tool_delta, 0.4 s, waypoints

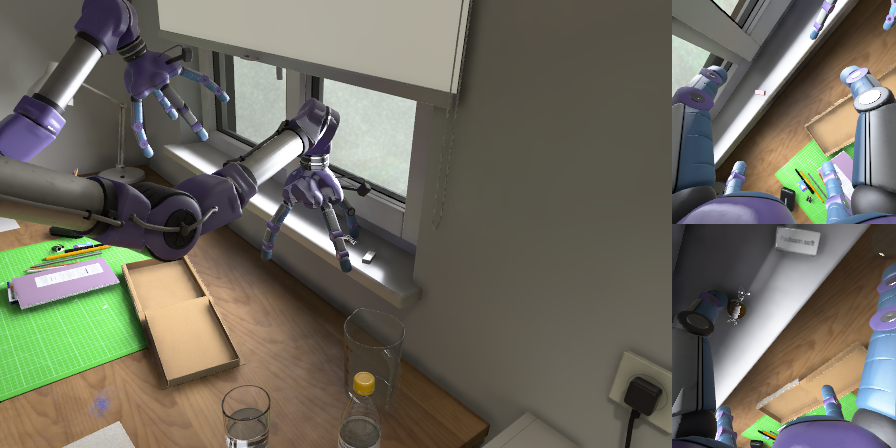R -31 508 1009, 0 100 5, -86 2 -51, 195, tips 0 -110 179, 146 0 158, 0 109 179, -146 0 158. L -342 297 1187, 43 86 27, 54 -1 -84, 195, tips 0 110 179, 110 0 179, 0 -110 179, -110 0 179. Camera 523, 2 42 91, 100 -4 0

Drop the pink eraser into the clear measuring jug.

R507534499499501498500t500500500i500500500m500500500r500500500 L492491496502502499500
